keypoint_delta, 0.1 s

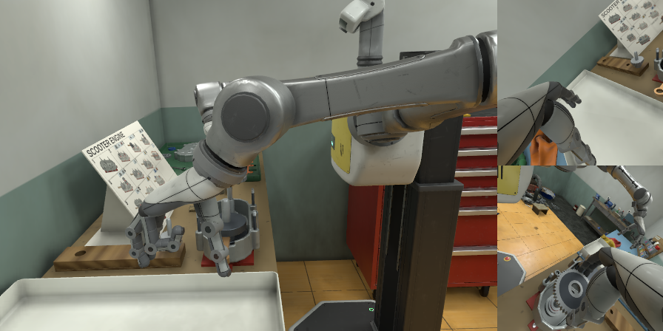R -64 300 893, 1 100 -3, 34 -3 -94, 78, tips 11 2 134, 26 96 136, 7 95 135, -11 47 60. L -97 260 417, -1 100 0, 97 1 -26, 101, tips 9 7 134, 25 -110 136, 7 -109 135, -11 -43 71. Base. Camera 1243, -1 30 96, 100 4 0

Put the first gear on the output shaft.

R496508497505497491495502519t499532498i498484500m500485498r500499500 L500500500t500500500i500500500m500500500r500500500 B500500500
